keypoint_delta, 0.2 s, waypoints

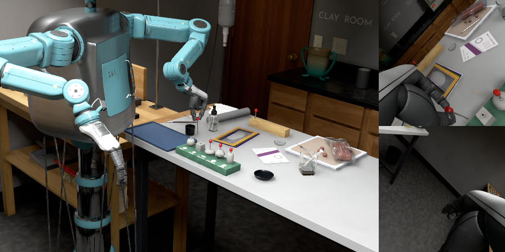R -190 606 1240, 1 100 1, 73 0 -68, 96, tips 15 -12 123, 21 106 124, 4 106 125. L 61 673 1896, 0 100 0, -80 0 -60, 2, tips 15 -33 125, 16 -57 126, 6 -44 72. Base. Camera 829, 1 35 94, 100 -4 0

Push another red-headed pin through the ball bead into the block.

R503500500499500498501500500 L503500500503500503496500498t500498499i500503499m500500500 B467507477
